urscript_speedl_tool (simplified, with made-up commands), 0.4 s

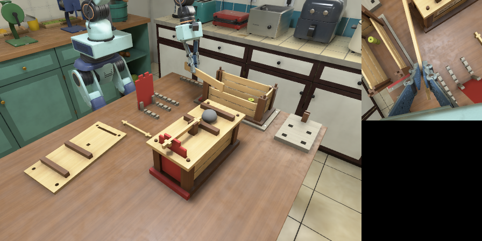R 63 409 934, 17 95 -26, -83 0 -55, 7. Base. Camera 625, 0 60 80, 100 0 0

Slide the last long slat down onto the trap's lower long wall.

speedl(in_tool([0.098, -0.193, 0.066, 0.18, 0.00, -0.53]), a=5)
rq_move(255)
set_base([0.000, 0.000, 0.000])
